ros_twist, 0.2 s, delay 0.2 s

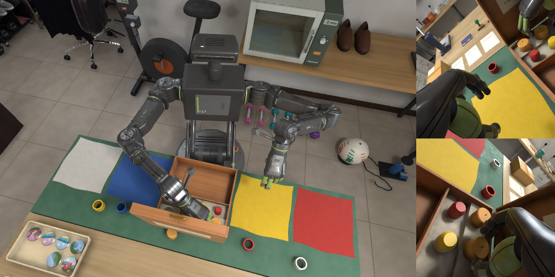R 599 -36 845, 8 -3 -100, 43 90 1, 46, tips 15 16 124, 24 77 125, 6 78 125, -10 40 66, -21 39 59. L 458 222 947, 2 -2 -100, -98 21 -2, 51, tips 15 -14 124, 23 -80 126, 6 -80 125, -10 -41 66, -21 -39 60. Base. Camera 871 -4 1864, -54 -1 -84, -4 100 1

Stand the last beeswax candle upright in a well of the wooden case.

right_twist: {linear: {x: -0.095, y: -0.108, z: 0.056}, angular: {x: 0.13, y: 0.06, z: 0.04}}
right_gripper: {position: 0.047}
right_thumb: {thumb_x: 0.000, thumb_y: 0.000, thumb_z: 0.000}
right_index: {index_x: 0.000, index_y: 0.000, index_z: 0.000}
right_middle: {middle_x: 0.000, middle_y: 0.000, middle_z: 0.000}
right_ring: {ring_x: 0.000, ring_y: 0.000, ring_z: 0.000}
right_little: {little_x: 0.000, little_y: 0.000, little_z: 0.000}
left_twist: {linear: {x: 0.000, y: 0.000, z: 0.000}, angular: {x: 0.00, y: 0.00, z: 0.00}}
left_gripper: {position: 0.051}
left_thumb: {thumb_x: 0.000, thumb_y: 0.000, thumb_z: 0.000}
left_index: {index_x: 0.000, index_y: 0.000, index_z: 0.000}
left_middle: {middle_x: 0.000, middle_y: 0.000, middle_z: 0.000}
left_ring: {ring_x: 0.000, ring_y: 0.000, ring_z: 0.000}
left_little: {little_x: 0.000, little_y: 0.000, little_z: 0.000}
cmd_vel: {linear: {x: 0.000, y: 0.000}, angular: {z: 0.00}}
